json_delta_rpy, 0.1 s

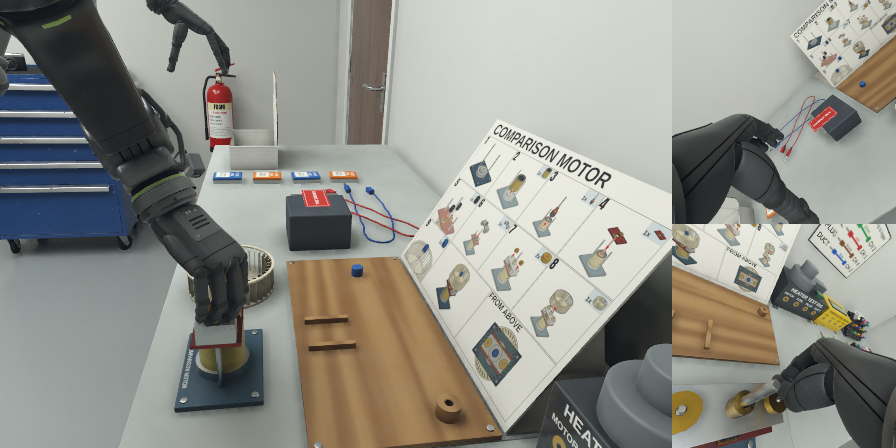R 445 -110 971, 0 0 -100, 78 -63 0, 0, tips 22 47 97, 15 49 105, 3 49 106, -11 43 102, -23 45 92. L 385 420 1168, 0 0 -100, -100 0 0, 81, tips 13 10 103, 18 -89 104, 3 -90 105, -11 -90 102, -24 -88 86. Base. Camera 487 -562 1266, 16 90 -40, 99 -16 4

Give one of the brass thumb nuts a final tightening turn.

{"right": {"position": {"x": -0.4, "y": -0.7, "z": 3.7}, "thumb": {"thumb_x": -0.9, "thumb_y": -5.0, "thumb_z": 2.1}, "index": {"index_x": 0.2, "index_y": 2.4, "index_z": 1.0}, "middle": {"middle_x": -0.6, "middle_y": 1.4, "middle_z": 0.8}}, "left": {"position": {"x": -0.3, "y": -0.4, "z": 0.3}}}
